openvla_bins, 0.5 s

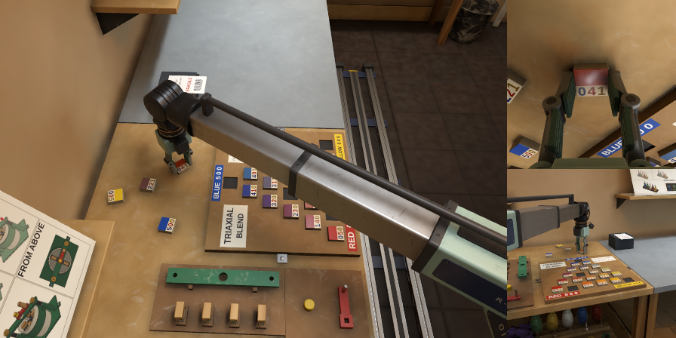R -196 -14 1041, 0 60 80, 80 -48 37, 35. Base. Camera 842, 0 -60 -80

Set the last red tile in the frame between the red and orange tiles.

144 112 97 128 123 121 69 128 128 128
